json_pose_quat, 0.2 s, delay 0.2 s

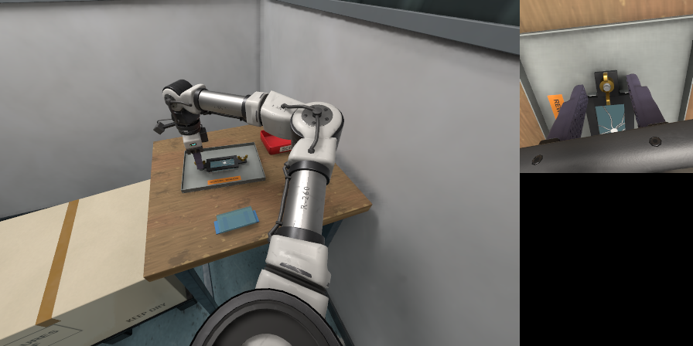R 740 247 43, 0 0 -100, 92 40 0, 44. Base. Head 4 45. Camera 251 6 487, 70 5 -71, 7 -100 0
{"arm": {"position": [0.740, 0.247, 0.043], "rotation": [0.001, 0.550, 0.835, 0.001], "gripper": 0.044}, "base": [0.000, 0.000, 0.000], "head": [0.070, 0.786]}

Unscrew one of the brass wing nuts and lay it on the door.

{"arm": {"position": [0.740, 0.247, 0.031], "rotation": [0.001, 0.549, 0.836, 0.002]}}
